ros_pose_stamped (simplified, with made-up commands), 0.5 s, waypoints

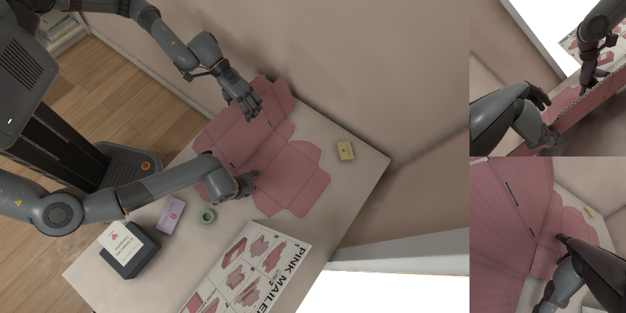R 677 -31 9, -16 -18 -97, 67 71 -24, 96, tips 15 -30 113, 34 146 93, 6 40 65, -13 38 59. L 643 188 152, 33 -18 -93, -81 45 -38, 55, tips 17 -11 124, 27 -82 125, 6 -82 124, -16 -83 121. Base. Camera 724 -257 878, -8 37 -92, 97 25 1
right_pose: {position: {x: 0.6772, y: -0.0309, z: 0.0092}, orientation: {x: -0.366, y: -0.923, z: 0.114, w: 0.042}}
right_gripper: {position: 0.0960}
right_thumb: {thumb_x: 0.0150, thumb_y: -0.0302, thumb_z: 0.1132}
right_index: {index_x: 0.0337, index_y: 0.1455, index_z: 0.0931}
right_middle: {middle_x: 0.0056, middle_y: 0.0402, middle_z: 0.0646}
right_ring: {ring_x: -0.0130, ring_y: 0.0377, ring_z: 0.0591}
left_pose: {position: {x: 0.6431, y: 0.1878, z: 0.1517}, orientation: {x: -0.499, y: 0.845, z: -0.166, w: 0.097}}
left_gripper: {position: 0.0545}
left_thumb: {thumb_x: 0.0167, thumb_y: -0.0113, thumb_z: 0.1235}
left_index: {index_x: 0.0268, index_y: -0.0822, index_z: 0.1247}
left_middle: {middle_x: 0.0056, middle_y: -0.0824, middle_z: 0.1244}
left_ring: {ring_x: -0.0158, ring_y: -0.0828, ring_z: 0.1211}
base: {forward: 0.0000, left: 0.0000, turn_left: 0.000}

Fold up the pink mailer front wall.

right_pose: {position: {x: 0.6729, y: -0.0352, z: 0.0005}, orientation: {x: -0.362, y: -0.920, z: 0.138, w: 0.049}}
right_gripper: {position: 0.0918}
right_thumb: {thumb_x: 0.0145, thumb_y: -0.0309, thumb_z: 0.1136}
right_index: {index_x: 0.0317, index_y: 0.1334, index_z: 0.1062}
right_middle: {middle_x: 0.0056, middle_y: 0.0397, middle_z: 0.0651}
right_ring: {ring_x: -0.0126, ring_y: 0.0372, ring_z: 0.0598}
left_pose: {position: {x: 0.6438, y: 0.1864, z: 0.1537}, orientation: {x: -0.497, y: 0.847, z: -0.164, w: 0.095}}
left_gripper: {position: 0.0486}
left_thumb: {thumb_x: 0.0168, thumb_y: -0.0125, thumb_z: 0.1237}
left_index: {index_x: 0.0267, index_y: -0.0762, index_z: 0.1247}
left_middle: {middle_x: 0.0056, middle_y: -0.0774, middle_z: 0.1244}
left_ring: {ring_x: -0.0157, ring_y: -0.0767, ring_z: 0.1211}
